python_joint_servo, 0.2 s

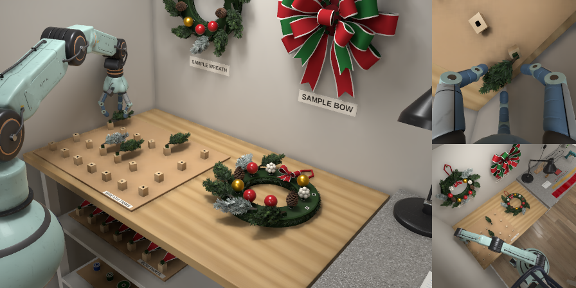R joints -25 63 43 0 67 -70, 633 312 67, 3 6 -100, -9 99 5, 66, tips 0 -40 147, 35 21 147, -36 21 147. Torso joints 319. Base. Camera -408 -904 690, 73 52 -43, 59 -81 3
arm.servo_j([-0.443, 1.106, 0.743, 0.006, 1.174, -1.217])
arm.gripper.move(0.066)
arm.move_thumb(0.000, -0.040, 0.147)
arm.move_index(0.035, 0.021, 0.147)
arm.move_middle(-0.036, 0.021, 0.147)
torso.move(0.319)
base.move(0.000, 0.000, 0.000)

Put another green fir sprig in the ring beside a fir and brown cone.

arm.servo_j([-0.442, 1.110, 0.746, 0.006, 1.166, -1.217])
arm.gripper.move(0.049)
arm.move_thumb(0.000, -0.037, 0.147)
arm.move_index(0.031, 0.018, 0.146)
arm.move_middle(-0.031, 0.018, 0.146)
